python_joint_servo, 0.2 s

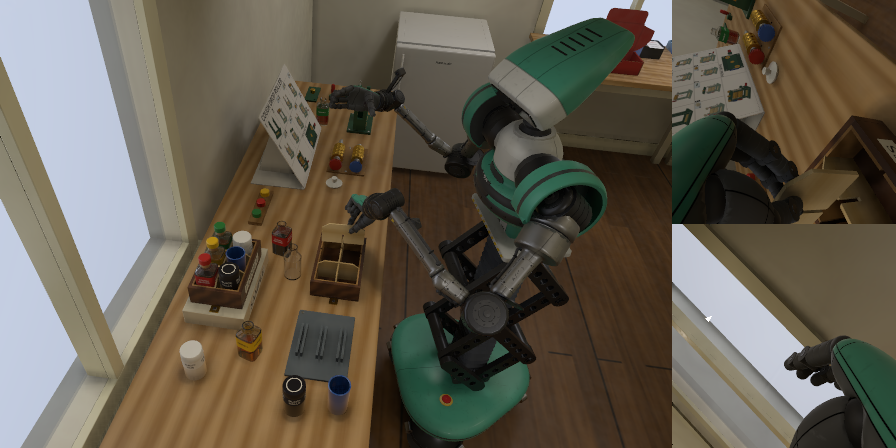R joints -1 25 31 128 -79 46 -147, 437 -261 385, 31 94 10, 89 -33 31, 96, tips 15 -12 123, 21 106 124, 4 106 125, -13 107 122, -28 104 102. L joints 46 33 -44 114 68 -72 -55, 459 8 153, 46 -10 -88, 22 97 1, 0, tips 15 -38 124, 24 -52 125, 6 -53 125, -10 -43 56, -22 -42 51. Torso joints 299. Base. Camera 662 1021 1061, -11 -75 -66, -99 11 5
right.servo_j([-0.024, 0.431, 0.538, 2.238, -1.373, 0.796, -2.570])
right.gripper.move(0.096)
right.move_thumb(0.015, -0.012, 0.123)
right.move_index(0.021, 0.106, 0.124)
right.move_middle(0.004, 0.106, 0.125)
right.move_ring(-0.013, 0.107, 0.122)
right.move_little(-0.028, 0.104, 0.102)
left.servo_j([0.810, 0.581, -0.769, 1.984, 1.184, -1.259, -0.962])
left.gripper.move(0.000)
left.move_thumb(0.015, -0.038, 0.124)
left.move_index(0.024, -0.052, 0.125)
left.move_middle(0.006, -0.053, 0.125)
left.move_ring(-0.010, -0.043, 0.056)
left.move_little(-0.022, -0.042, 0.051)
torso.move(0.299)
base.move(0.000, 0.000, 0.000)

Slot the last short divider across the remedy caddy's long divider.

left.servo_j([0.784, 0.584, -0.782, 1.972, 1.174, -1.231, -0.990])
left.move_thumb(0.016, -0.051, 0.119)
left.move_index(0.022, -0.047, 0.123)
left.move_middle(0.005, -0.047, 0.123)
left.move_ring(-0.011, -0.043, 0.056)
left.move_little(-0.021, -0.041, 0.052)
